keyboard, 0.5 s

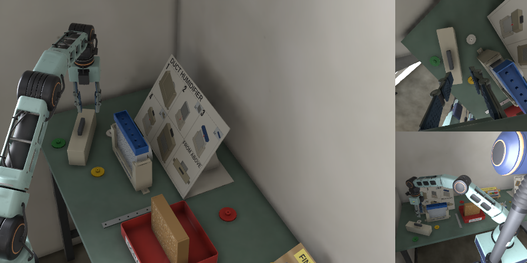R -301 1309 1489, 0 100 0, 100 0 6, 44. Base. Camera 1507, 3 69 73, 100 -5 0

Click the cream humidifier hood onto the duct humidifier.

> a32 f64 w19 e5
